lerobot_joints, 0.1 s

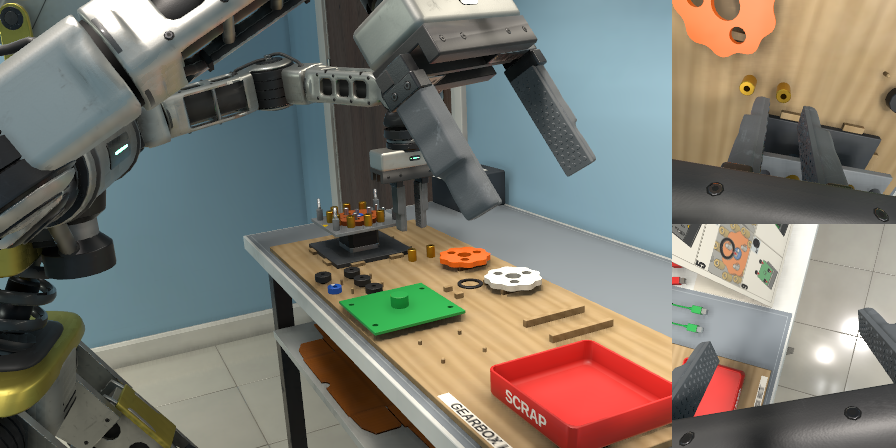R joints 126 70 -96 88 -110 102 -123, 470 -514 289, 37 -41 -83, -74 -67 0, 110. L joints 100 29 -100 81 99 -87 -23, 514 142 77, 0 0 -100, -96 -28 0, 24. Torso joints 302. Base. Camera 328 -906 378, 6 96 -27, 99 -8 -8
{"right_j1.pos": 125.8, "right_j2.pos": 70.1, "right_j3.pos": -96.1, "right_j4.pos": 87.7, "right_j5.pos": -109.9, "right_j6.pos": 101.8, "right_j7.pos": -123.3, "right_grip.pos": 100, "left_j1.pos": 100.0, "left_j2.pos": 29.4, "left_j3.pos": -99.8, "left_j4.pos": 80.8, "left_j5.pos": 99.3, "left_j6.pos": -86.7, "left_j7.pos": -23.1, "left_grip.pos": 22, "t1.pos": 301.9, "forward.pos": 0.0, "left.pos": 0.0, "turn_left.pos": 0.0}

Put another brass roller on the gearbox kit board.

{"right_j1.pos": 125.8, "right_j2.pos": 70.1, "right_j3.pos": -96.1, "right_j4.pos": 87.8, "right_j5.pos": -109.9, "right_j6.pos": 101.8, "right_j7.pos": -123.3, "right_grip.pos": 100, "left_j1.pos": 105.7, "left_j2.pos": 31.9, "left_j3.pos": -98.7, "left_j4.pos": 83.6, "left_j5.pos": 103.2, "left_j6.pos": -91.2, "left_j7.pos": -22.7, "left_grip.pos": 22, "t1.pos": 302.3, "forward.pos": 0.0, "left.pos": 0.0, "turn_left.pos": 0.0}
